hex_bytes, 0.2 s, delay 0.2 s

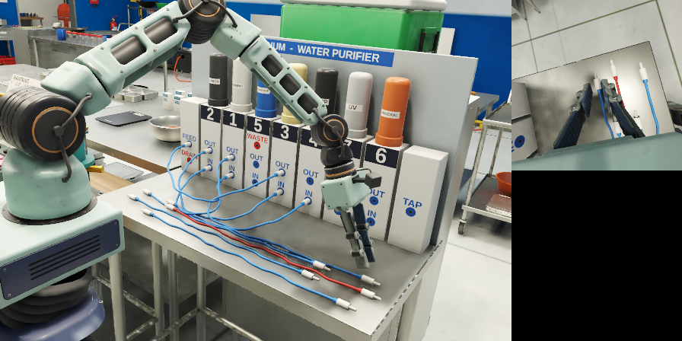R 258 499 816, 33 91 -25, -60 0 -80, 23. Base. Camera 563, 2 36 93, 100 -5 0

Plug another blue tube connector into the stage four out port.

7CA7FF89C80180D80DD5E800800800
